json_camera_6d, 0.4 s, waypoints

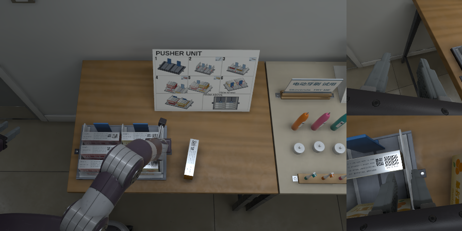R -56 107 1373, -1 -2 100, 100 1 1, 26. L -629 49 1359, 32 -43 84, 91 38 -15, 45. Base. Camera 2254, 0 -38 -92
{"right": {"position": [-0.056, 0.107, 1.373], "rotation": [0.006, -1.000, -0.019, 1.000, 0.006, 0.009], "gripper": 0.026}, "left": {"position": [-0.629, 0.049, 1.359], "rotation": [0.255, -0.816, -0.519, 0.911, 0.383, -0.154], "gripper": 0.045}, "base": [0.000, 0.000, 0.000]}

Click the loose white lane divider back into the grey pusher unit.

{"right": {"position": [-0.054, 0.117, 1.391], "rotation": [0.003, -0.996, 0.094, 1.000, 0.003, 0.001], "gripper": 0.026}, "left": {"position": [-0.629, 0.049, 1.360], "rotation": [0.255, -0.816, -0.518, 0.911, 0.382, -0.153], "gripper": 0.045}, "base": [0.000, 0.000, 0.000]}
